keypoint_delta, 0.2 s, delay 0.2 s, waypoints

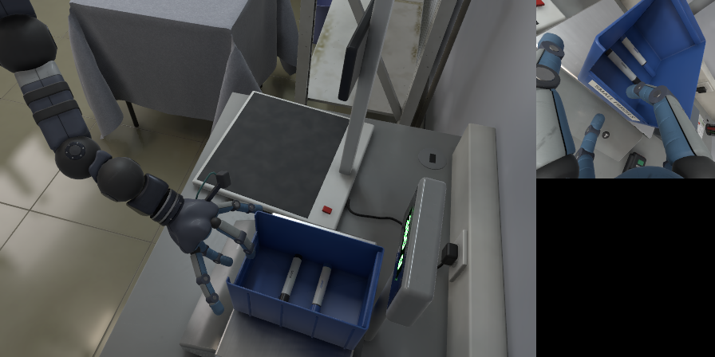R -45 693 359, 76 62 -20, -26 1 -96, 150, tips 0 -98 141, 12 0 147, 0 110 132, -59 0 147. Base. Camera 1610, 0 79 61, 100 0 0

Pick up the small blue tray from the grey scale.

R517514495500500500500500500t500500500i500500500m500500500r500500500 B500500500
